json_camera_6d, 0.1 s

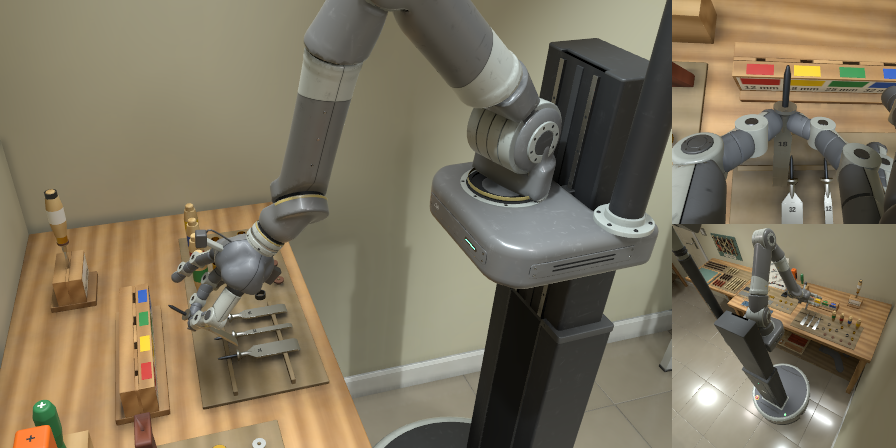R -238 157 1090, -65 70 29, -24 -55 80, 2, tips 0 -13 174, 30 95 176, 0 12 178, -30 96 176. Base. Camera 1721, 1 -84 -54
{"arm": {"position": [-0.238, 0.157, 1.090], "rotation": [-0.720, -0.449, -0.528, -0.239, -0.554, 0.797], "gripper": 0.002, "thumb": [0.000, -0.013, 0.174], "index": [0.030, 0.095, 0.176], "middle": [0.000, 0.012, 0.178], "ring": [-0.030, 0.096, 0.176]}, "base": [0.000, 0.000, 0.000]}

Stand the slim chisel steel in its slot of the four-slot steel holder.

{"arm": {"position": [-0.255, 0.145, 1.084], "rotation": [-0.612, -0.559, -0.560, -0.229, -0.553, 0.801], "gripper": 0.000, "thumb": [0.000, 0.020, 0.154], "index": [0.030, 0.095, 0.176], "middle": [0.000, -0.040, 0.139], "ring": [-0.030, 0.096, 0.176]}, "base": [0.000, 0.000, 0.000]}
